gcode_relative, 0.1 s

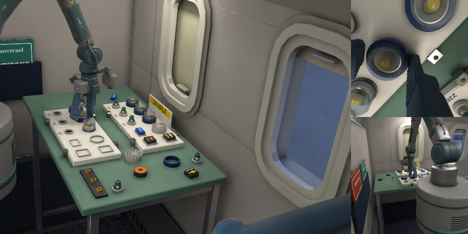R 471 85 40, 0 0 -100, 93 38 0, 63. Base. Camera -18 -1403 755, 47 78 -41, 88 -47 9

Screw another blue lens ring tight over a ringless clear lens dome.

G91 G1 X-5.0 Y4.6 Z0.0 A0.0 B0.0 C12.0 S63.3
